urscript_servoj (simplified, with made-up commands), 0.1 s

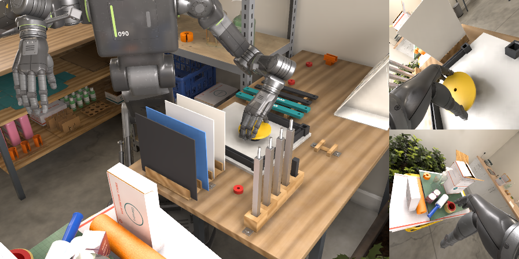R joints 96 42 -72 98 66 -89 53, 539 -183 1161, 0 0 -100, 100 0 0, 96, tips 15 -12 123, 21 106 124, 4 106 125, -13 107 122, -28 104 102. L joints -14 34 29 115 72 -91 -55, 296 376 855, 0 1 -100, -60 80 0, 96, tips 15 14 122, 22 -103 125, 4 -105 125, -12 -97 122, -28 -97 105. Torso joints 334. Base. Camera 1428 137 1629, -83 3 -56, 7 100 -5
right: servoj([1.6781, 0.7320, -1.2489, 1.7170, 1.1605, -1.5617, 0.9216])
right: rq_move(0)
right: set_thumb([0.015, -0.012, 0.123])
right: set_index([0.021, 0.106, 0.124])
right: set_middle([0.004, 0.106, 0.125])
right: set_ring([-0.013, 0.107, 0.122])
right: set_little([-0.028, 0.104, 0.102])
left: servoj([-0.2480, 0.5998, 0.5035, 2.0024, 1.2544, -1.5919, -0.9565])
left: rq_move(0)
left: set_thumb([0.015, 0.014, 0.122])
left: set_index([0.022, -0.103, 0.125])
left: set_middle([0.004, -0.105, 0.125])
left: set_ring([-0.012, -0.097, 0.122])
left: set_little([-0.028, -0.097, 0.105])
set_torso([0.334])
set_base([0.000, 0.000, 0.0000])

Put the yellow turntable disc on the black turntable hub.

left: servoj([-0.2447, 0.6010, 0.5019, 1.9964, 1.2586, -1.5947, -0.9559])
left: rq_move(21)
left: set_thumb([0.015, -0.005, 0.127])
left: set_index([0.021, -0.096, 0.127])
left: set_middle([0.004, -0.098, 0.126])
set_base([0.000, 0.000, -0.0003])
